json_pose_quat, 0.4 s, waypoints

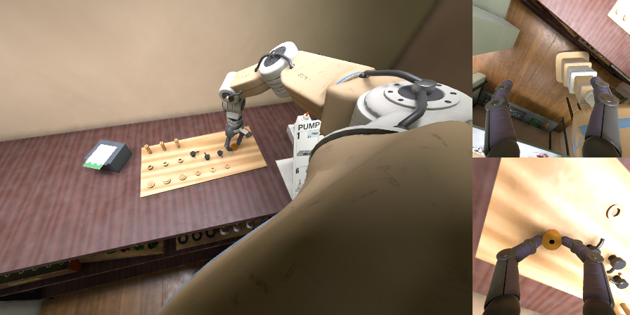R 431 -454 828, 0 0 -100, 3 100 0, 28, tips 0 -22 146, 0 23 147. L 355 311 1280, 0 0 -100, 0 -100 0, 126, tips 0 75 146, 0 -74 147. Base. Head -48 53. Camera 66 -56 1465, 40 -44 -80, -74 -67 0
{"right": {"position": [0.431, -0.454, 0.828], "rotation": [0.000, -0.018, -1.000, -0.001], "gripper": 0.028, "thumb": [0.000, -0.022, 0.146], "index": [0.000, 0.023, 0.147]}, "left": {"position": [0.355, 0.311, 1.280], "rotation": [0.000, -1.000, -0.001, 0.001], "gripper": 0.126, "thumb": [0.000, 0.075, 0.146], "index": [0.000, -0.074, 0.147]}, "base": [0.000, 0.000, 0.000], "head": [-0.839, 0.930]}

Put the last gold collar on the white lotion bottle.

{"right": {"position": [0.431, -0.453, 0.833], "gripper": 0.011, "thumb": [0.000, 0.000, 0.137], "index": [0.000, -0.009, 0.132]}}
